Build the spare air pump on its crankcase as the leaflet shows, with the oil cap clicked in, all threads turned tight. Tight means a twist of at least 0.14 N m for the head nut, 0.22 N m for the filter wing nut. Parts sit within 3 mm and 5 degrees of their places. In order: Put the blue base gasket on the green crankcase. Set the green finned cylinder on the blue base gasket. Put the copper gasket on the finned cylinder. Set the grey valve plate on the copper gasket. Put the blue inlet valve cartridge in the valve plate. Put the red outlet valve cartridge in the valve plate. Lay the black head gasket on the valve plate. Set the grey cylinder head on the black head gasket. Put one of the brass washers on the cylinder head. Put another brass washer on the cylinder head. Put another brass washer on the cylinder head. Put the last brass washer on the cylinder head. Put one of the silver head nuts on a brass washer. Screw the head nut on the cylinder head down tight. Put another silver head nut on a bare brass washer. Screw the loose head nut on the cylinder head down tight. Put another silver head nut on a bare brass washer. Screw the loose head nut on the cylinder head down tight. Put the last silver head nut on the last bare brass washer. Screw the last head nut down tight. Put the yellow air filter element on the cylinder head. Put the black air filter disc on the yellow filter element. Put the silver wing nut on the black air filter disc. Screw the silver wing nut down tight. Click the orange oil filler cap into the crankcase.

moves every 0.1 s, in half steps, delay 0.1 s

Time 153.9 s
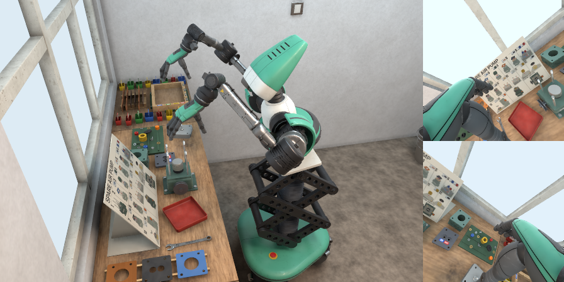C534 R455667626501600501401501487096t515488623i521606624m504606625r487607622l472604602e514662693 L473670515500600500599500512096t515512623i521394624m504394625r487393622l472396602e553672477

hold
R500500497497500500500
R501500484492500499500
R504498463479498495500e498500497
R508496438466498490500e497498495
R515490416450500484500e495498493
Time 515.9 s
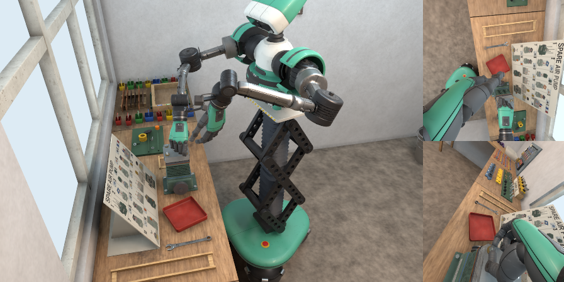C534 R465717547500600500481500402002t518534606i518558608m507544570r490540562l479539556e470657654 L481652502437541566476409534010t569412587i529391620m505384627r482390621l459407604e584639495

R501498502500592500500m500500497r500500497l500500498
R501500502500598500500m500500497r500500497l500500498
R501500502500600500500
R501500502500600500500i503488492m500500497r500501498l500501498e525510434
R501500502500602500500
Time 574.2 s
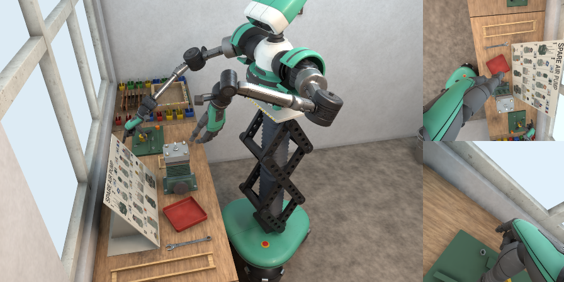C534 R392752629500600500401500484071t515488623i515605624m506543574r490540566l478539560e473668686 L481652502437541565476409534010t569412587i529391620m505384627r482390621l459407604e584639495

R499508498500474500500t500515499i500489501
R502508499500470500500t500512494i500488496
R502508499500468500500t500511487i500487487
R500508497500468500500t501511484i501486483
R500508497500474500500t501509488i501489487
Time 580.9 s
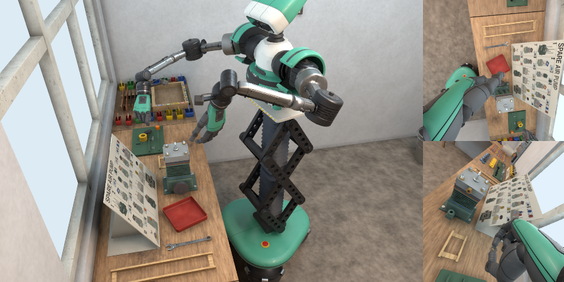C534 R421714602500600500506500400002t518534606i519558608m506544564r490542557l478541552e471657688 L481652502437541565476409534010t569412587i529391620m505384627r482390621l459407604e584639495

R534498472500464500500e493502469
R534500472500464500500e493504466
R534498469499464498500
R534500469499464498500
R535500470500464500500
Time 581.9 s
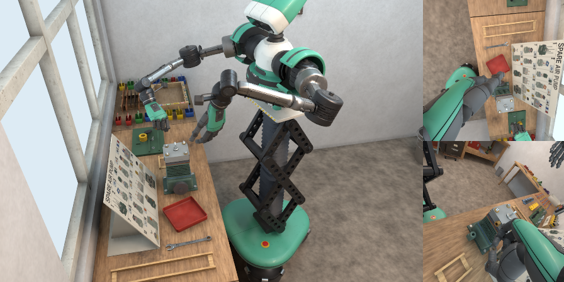C534 R439714586500600499567500426002t518534606i519558608m506544564r490542557l478541552e469659667 L481652502437541565476409534010t569412587i529391620m505384627r482390621l459407604e584639495

R534500472500462500500
R534498469500464500500
R534500469500464500500e507490447
R535500470500464500500t501505498i501497499
R534500472500464500500
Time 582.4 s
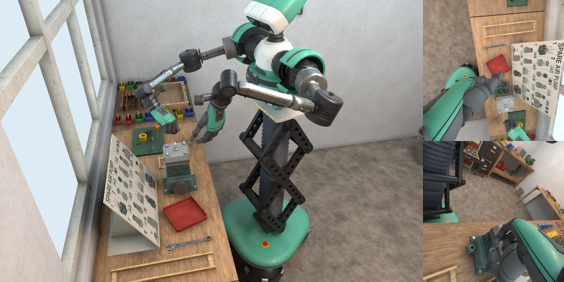C534 R447714579500600499587499450002t517533608i519556606m506544564r490542557l478541552e470658656 L481652502437541565476409534010t569412587i529391620m505384627r482390621l459407604e584639495

R534498472500464500500
R535498470500464500500
R535500470501464502500
R535500470501464502500
R532500473500466500500
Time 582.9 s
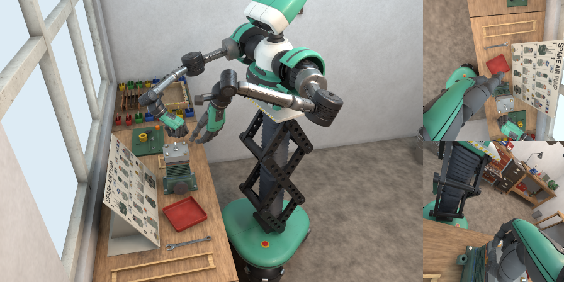C534 R457714570500600499599500485002t517533608i519557607m506544564r490542557l478541552e476657638 L481652502437541565476409534010t569412587i529391620m505384627r482390621l459407604e584639495

R527500476500472500500
R520500484500478500500
hold
R502498499
hold
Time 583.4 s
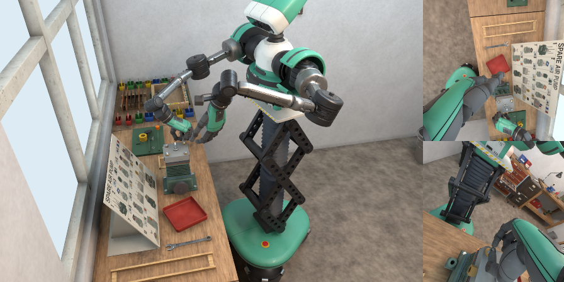C534 R463714565500600499600500505002t517533608i519557607m506544564r490542557l478541552e480656630 L481652502437541566476409534010t569412587i529391620m505384627r482390621l459407604e584639495

hold
R500502497t501505496i500498499
R499506496
R499508498
R500508500
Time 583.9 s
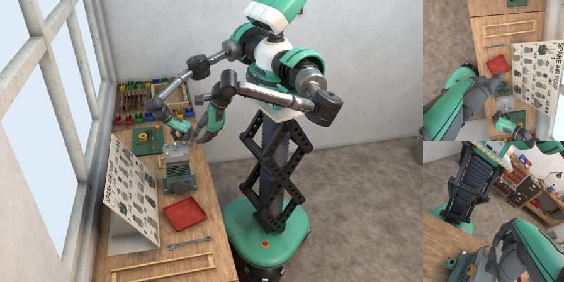C534 R463714565500600499600500505002t518534607i519557607m506544564r490542557l478541552e481656629 L481652502437541565476409534010t569412587i529391620m505384627r482390621l459407604e584639495

R500510500
R500510500
hold
hold
Rt500504499i500496499
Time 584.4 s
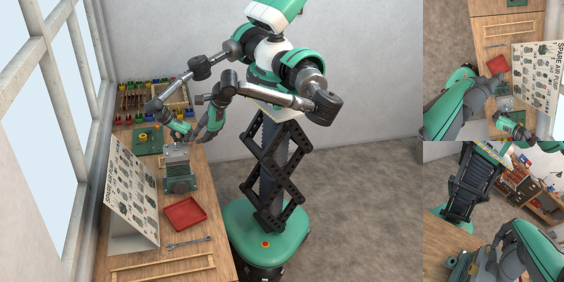C534 R462715565500600499600500505002t518534606i519558607m506544564r490542557l478541552e482657628 L481652502437541565476409534010t569412587i529391620m505384627r482390621l459407604e584639495

hold
R500506500500504500500i500495498
R500506500500524500500t501507498i502492497
R498504501500546500500t501508497m500501499r500501499e462508565
R498504501500556500500l500500499
R498504504502560499500
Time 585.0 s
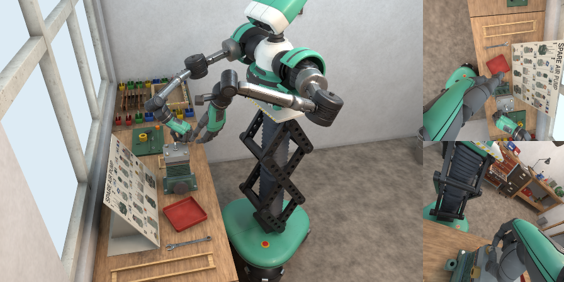C534 R462715564499600499598500483002t518534606i520558608m506545564r490542557l478541552e478658635 L481652502437541566476409534010t569412587i529391620m505384627r482390621l459407604e584639495

R498504504500560500500
R497504502500560500500
R498504504500560500500
R500504503499556498500e486502564
R500502503499536498500
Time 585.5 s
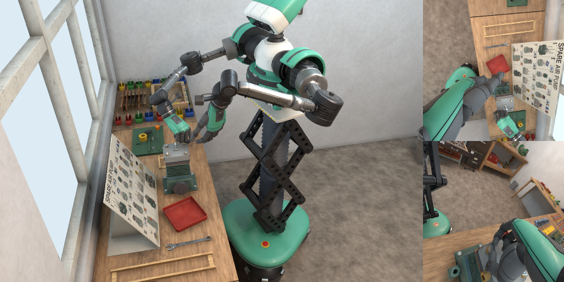C534 R462716565499600500576500434002t517534606i520558608m506545563r490543556l478541551e471661653 L481652502437541566476409534010t569412587i529391620m505384627r482390621l459407604e584639495

hold
hold
hold
R500504503500526500500t502509496i501491495m500500499
R498504501500550500500
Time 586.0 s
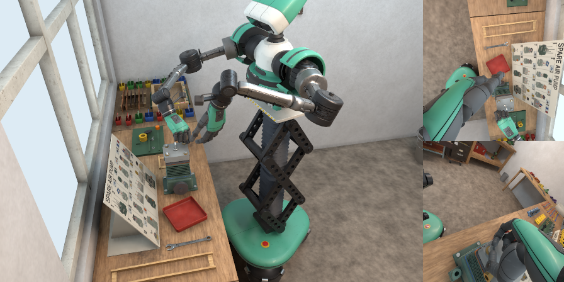C534 R462716565500600500567500426002t518534606i520558608m506545563r490543556l478541551e470660658 L481652502437541566476409534010t569412587i529391620m505384627r482390621l459407604e584639495

R500504503500558500500i500490494
R500504503500558500500
R498504501500560500500e494476536
R498504501500560500500
R498502501500560500500
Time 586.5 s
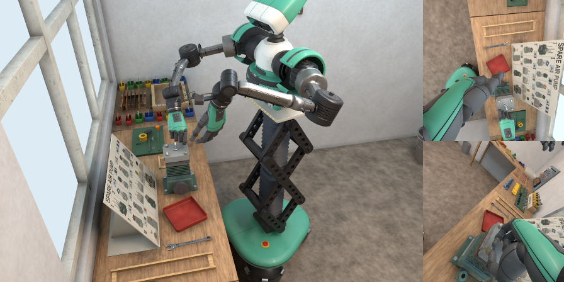C534 R462716565499600500514500401002t518534606i518558608m506545563r490543556l478541551e468656671 L481652502437541566476409534010t569412587i529391620m505384627r482390621l459407604e584639495

R500502500500560500500
R500502500499560498500
R500502500499560498500
R500502500500560500500
R500502500500556500500
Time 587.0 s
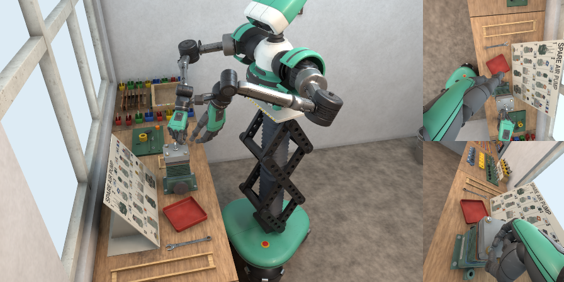C534 R461716566500600500466500406002t518534606i518557608m506545563r490543556l478541551e468653672 L481652502437541565476409535010t569412587i529391620m505384627r482390621l459407604e584639495

R500502500500536500500
R499502498500514500500
R499502498500504500500
hold
hold
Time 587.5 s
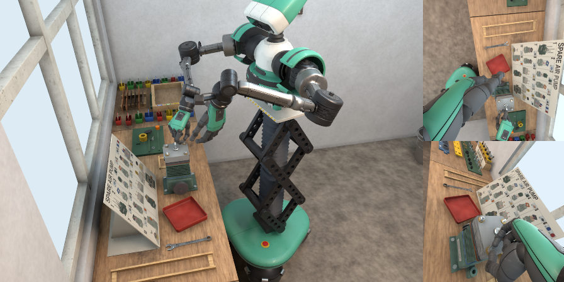C534 R462716566499600500447499415002t518534607i518557608m506545563r490543556l478541551e468655671 L481652502437541565476409535010t569412587i529391620m505384627r482390621l459407604e584639495

hold
hold
hold
hold
hold
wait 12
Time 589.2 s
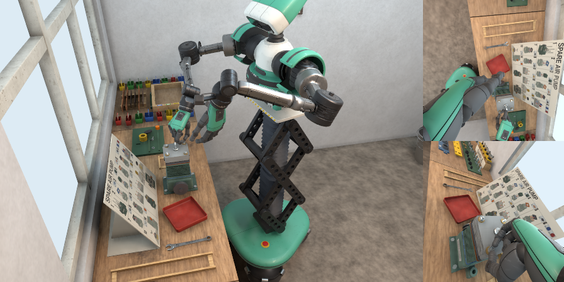C534 R462716566499600500447499415002t518534607i518557608m506545563r490543556l478541551e468655671 L481652502437541565476409535010t569412587i529391620m505384627r482390621l459407604e584639495

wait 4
Rt501509496i502491494
R500502500500496500500t501504498i501496497
R500504500502488499500t500499500i499500500
R502504499502464499500i500501500e498478504
R502504499502438499500t500498500i500502500
R502502499500424500500t500497500i500503500
